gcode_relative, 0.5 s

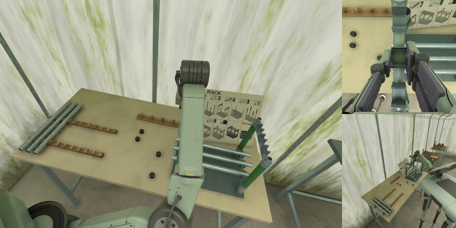R 768 -30 345, 38 21 -90, 50 -86 1, 21. Base. Camera 348 -272 781, 57 43 -70, 67 -74 9

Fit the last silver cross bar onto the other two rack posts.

G91 G1 X-3.7 Y-16.0 Z-11.8 A0.0 B0.5 C0.0 S0.0
